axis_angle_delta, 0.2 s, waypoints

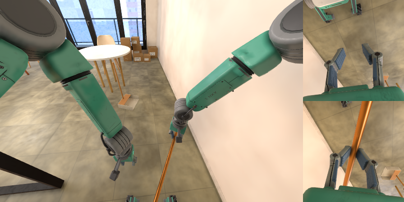R 426 -132 814, 0 0 -100, 42 91 0, 14. L 308 112 787, 0 0 -100, 0 100 0, 40. Base. Head 0 40. Camera 128 -2 1331, 76 0 -65, 0 -100 0

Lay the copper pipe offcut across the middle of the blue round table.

right position: 0.0 0.0 0.1; rotation: -0.16 0.97 -0.16 0.1; gripper: 0.0
left position: 0.0 0.0 0.0
base: 5.6 -0.1 2.1
